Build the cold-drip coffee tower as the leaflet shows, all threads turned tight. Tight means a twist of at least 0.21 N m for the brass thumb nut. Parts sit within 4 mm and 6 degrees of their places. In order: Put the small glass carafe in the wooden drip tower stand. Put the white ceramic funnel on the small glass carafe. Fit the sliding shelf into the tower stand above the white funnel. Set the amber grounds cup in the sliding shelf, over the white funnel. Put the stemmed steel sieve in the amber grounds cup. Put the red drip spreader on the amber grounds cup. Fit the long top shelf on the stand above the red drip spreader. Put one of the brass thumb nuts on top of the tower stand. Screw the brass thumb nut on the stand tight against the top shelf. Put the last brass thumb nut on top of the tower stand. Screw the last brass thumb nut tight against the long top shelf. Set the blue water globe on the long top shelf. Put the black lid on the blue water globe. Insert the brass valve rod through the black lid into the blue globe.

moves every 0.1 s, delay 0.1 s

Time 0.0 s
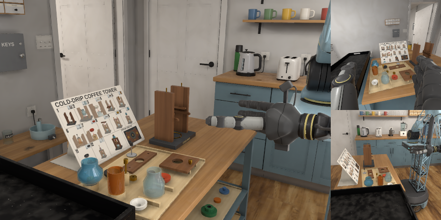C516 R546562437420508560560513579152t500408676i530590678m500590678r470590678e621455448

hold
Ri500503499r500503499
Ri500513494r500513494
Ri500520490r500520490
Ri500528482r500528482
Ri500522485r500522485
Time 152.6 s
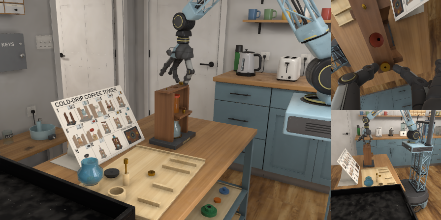C516 R520569614499600502429498571037t500469676i530624657m500529678r470625657e593438546

R500500500500454500500
R500499500500454500500
R500500500500454500500
R500500500500454500500
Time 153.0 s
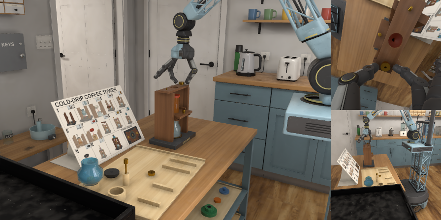C516 R520569614499600501401498510037t500469676i530624657m500529678r470625657e597437552

R500500500499454500500
R500500500499454500500
R500500500500454500500
R501500500500454500500
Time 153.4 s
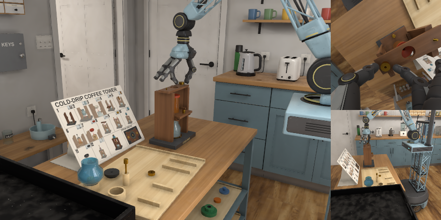C516 R520569614499600499416499445037t500469676i530624657m500529678r470625657e600437558

R501500500500454500500e505500509
R500500501500454501500
R500500500500454500500
R501500500500454500500
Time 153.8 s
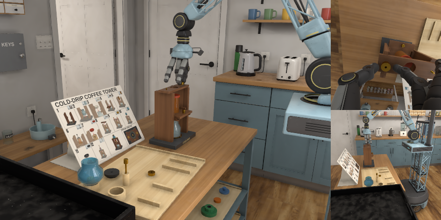C516 R520569614499600499470498405037t500469676i530624657m500529678r470625657e603437562

R500500500500454500500
R500500500500454500500
R500501500500454500500
R500501500500454500500
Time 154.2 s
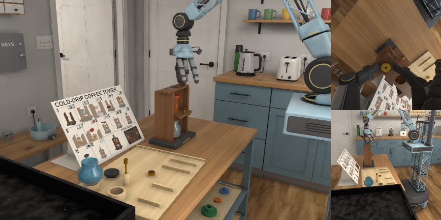C516 R520569614500600499529499404037t500469676i530624657m500529678r470625657e606438567

R500501500500460500500
R500500500500469500500e503502505
R500501500500481500500
R500500499
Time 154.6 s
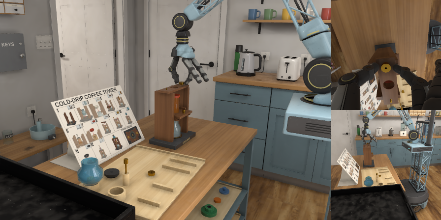C516 R520569614501600499579498439037t500469676i530624657m500529678r470625657e607438571

hold
hold
R500500500500502500500t500501500m500498500
R500500500500503500500t500505500m500495500
